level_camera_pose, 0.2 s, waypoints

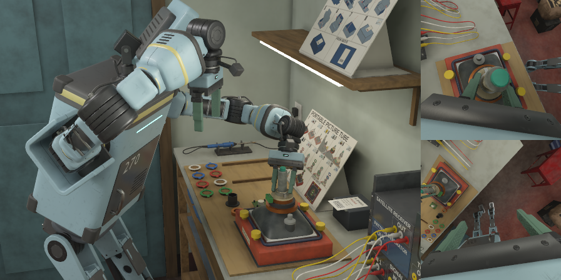R -14 400 1251, 0 100 0, -34 0 -94, 110. L 217 738 1553, -19 82 -54, -94 0 33, 44. Base. Camera 926, -1 34 94, 100 2 0
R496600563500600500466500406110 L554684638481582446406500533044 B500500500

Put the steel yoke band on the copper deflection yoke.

L554685638481582446406500533034
